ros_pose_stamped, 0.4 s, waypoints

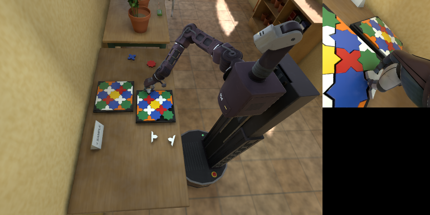R 447 -322 40, 0 0 -100, 100 -5 0, 9, tips 13 24 104, 13 54 105, 5 38 53, -8 36 47, -18 35 43. Base. Camera 522 396 979, -13 -52 -85, -99 14 6
pose: {position: {x: 0.4472, y: -0.3220, z: 0.0402}, orientation: {x: -0.724, y: -0.690, z: 0.000, w: 0.000}}
gripper: {position: 0.0090}
thumb: {thumb_x: 0.0132, thumb_y: 0.0242, thumb_z: 0.1044}
index: {index_x: 0.0127, index_y: 0.0541, index_z: 0.1052}
middle: {middle_x: 0.0054, middle_y: 0.0376, middle_z: 0.0526}
ring: {ring_x: -0.0082, ring_y: 0.0361, ring_z: 0.0470}
little: {little_x: -0.0183, little_y: 0.0351, little_z: 0.0428}
base: {forward: 0.0000, left: 0.0000, turn_left: 0.000}

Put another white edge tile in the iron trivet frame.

pose: {position: {x: 0.4475, y: -0.3201, z: 0.0376}, orientation: {x: -0.724, y: -0.690, z: 0.000, w: 0.001}}
gripper: {position: 0.0079}
thumb: {thumb_x: 0.0133, thumb_y: 0.0234, thumb_z: 0.1044}
index: {index_x: 0.0131, index_y: 0.0553, index_z: 0.1054}
middle: {middle_x: 0.0054, middle_y: 0.0377, middle_z: 0.0527}
ring: {ring_x: -0.0083, ring_y: 0.0357, ring_z: 0.0472}
little: {little_x: -0.0178, little_y: 0.0343, little_z: 0.0434}
base: {forward: 0.0001, left: -0.0002, turn_left: 0.000}
